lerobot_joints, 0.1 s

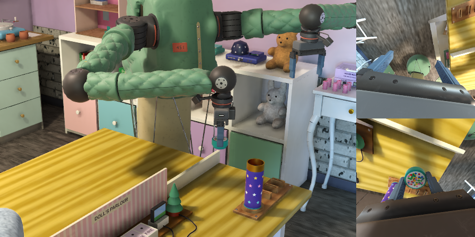R joints 79 41 -76 99 -97 98 -6, 811 -177 180, -1 1 -100, -89 47 1, 53. L joints 103 52 -89 113 102 -97 62, 700 228 338, 0 0 -100, 0 -100 0, 110. Torso joints 589. Base. Camera 2237 -949 873, -86 37 -36, 39 92 1
{"right_j1.pos": 79.3, "right_j2.pos": 41.0, "right_j3.pos": -75.7, "right_j4.pos": 98.9, "right_j5.pos": -96.9, "right_j6.pos": 98.0, "right_j7.pos": -5.9, "right_grip.pos": 48, "left_j1.pos": 103.5, "left_j2.pos": 52.0, "left_j3.pos": -89.3, "left_j4.pos": 113.0, "left_j5.pos": 101.7, "left_j6.pos": -97.0, "left_j7.pos": 61.8, "left_grip.pos": 100, "t1.pos": 589.2, "forward.pos": 0.0, "left.pos": 0.0, "turn_left.pos": 0.0}

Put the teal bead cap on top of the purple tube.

{"right_j1.pos": 81.6, "right_j2.pos": 36.7, "right_j3.pos": -75.5, "right_j4.pos": 90.5, "right_j5.pos": -97.1, "right_j6.pos": 98.9, "right_j7.pos": -10.0, "right_grip.pos": 46, "left_j1.pos": 103.5, "left_j2.pos": 52.0, "left_j3.pos": -89.3, "left_j4.pos": 113.1, "left_j5.pos": 101.7, "left_j6.pos": -97.0, "left_j7.pos": 61.8, "left_grip.pos": 100, "t1.pos": 589.3, "forward.pos": 0.0, "left.pos": 0.0, "turn_left.pos": 0.0}
